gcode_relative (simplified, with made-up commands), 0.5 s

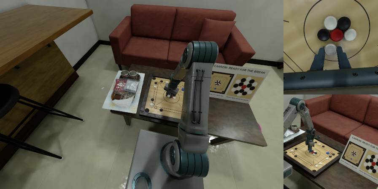R 546 45 525, 0 0 -100, -42 -91 0, 27. Base. Camera -6 167 1266, 56 13 -82, 23 -97 0

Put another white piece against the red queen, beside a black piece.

G91 G1 X2.5 Y-1.2 Z-11.0 A0.0 B0.0 C0.0 S38.1
